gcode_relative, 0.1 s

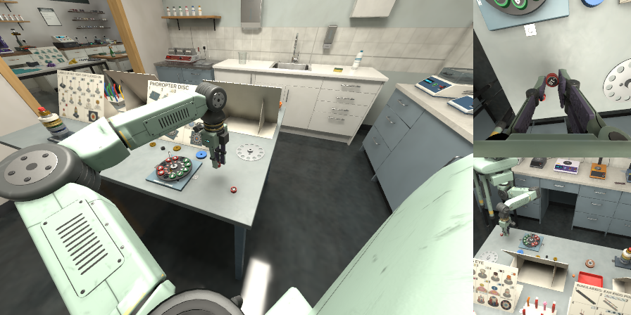R 641 -244 90, 0 0 -100, 45 -89 0, 22. Base. Head -34 40. Camera 226 -48 492, 63 -43 -64, -56 -83 0

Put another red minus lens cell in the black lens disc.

G91 G1 X3.4 Y9.0 Z5.6 A-0.1 B0.0 C-8.0 S0.2
